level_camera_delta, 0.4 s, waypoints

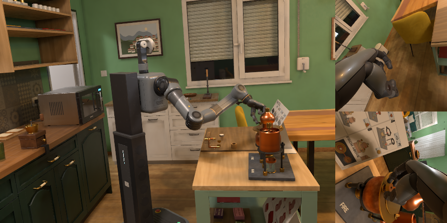R 506 458 1775, -1 86 -52, 100 1 0, 24, tips 17 27 123, 25 67 125, 6 67 125, -13 41 57. L -42 408 2620, 0 100 0, -81 0 -59, 17, tips 17 -23 108, 26 -69 109, 6 -44 75, -13 -40 67. Base. Camera 1464, -2 20 98, 100 8 0

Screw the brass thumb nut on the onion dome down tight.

R498497499504411502503t500499500i500500500m500500500r500499504 L500500500500500500499t500501500i500500500m500500499r500500499
